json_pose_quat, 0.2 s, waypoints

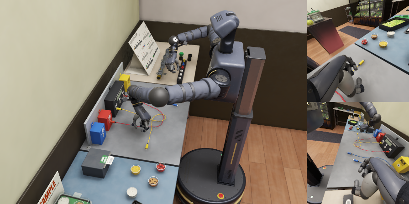R 339 -239 979, -38 15 -91, 37 93 0, 14, tips 17 26 107, 17 68 107, 6 44 74, -10 40 66, -21 39 60. L 463 334 924, 18 35 -92, 92 -39 3, 14, tips 17 -27 106, 17 -68 108, 7 -43 74, -10 -40 66, -22 -39 59. Base. Camera 144 1410 1985, 17 -77 -61, -98 -21 0
{"right": {"position": [0.339, -0.239, 0.979], "rotation": [0.207, -0.183, -0.960, -0.039], "gripper": 0.014, "thumb": [0.017, 0.026, 0.107], "index": [0.017, 0.068, 0.107], "middle": [0.006, 0.044, 0.074], "ring": [-0.010, 0.040, 0.066], "little": [-0.021, 0.039, 0.060]}, "left": {"position": [0.463, 0.334, 0.924], "rotation": [0.100, -0.817, -0.541, -0.174], "gripper": 0.014, "thumb": [0.017, -0.027, 0.106], "index": [0.017, -0.068, 0.108], "middle": [0.007, -0.043, 0.074], "ring": [-0.010, -0.040, 0.066], "little": [-0.022, -0.039, 0.059]}, "base": [0.000, 0.000, 0.000]}

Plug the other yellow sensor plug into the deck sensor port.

{"right": {"position": [0.339, -0.238, 0.979], "thumb": [0.017, 0.027, 0.106], "little": [-0.020, 0.039, 0.060]}, "left": {"position": [0.443, 0.357, 0.913], "rotation": [0.115, -0.772, -0.603, -0.166], "thumb": [0.016, -0.027, 0.107], "middle": [0.007, -0.044, 0.074], "ring": [-0.010, -0.041, 0.065], "little": [-0.021, -0.039, 0.059]}}
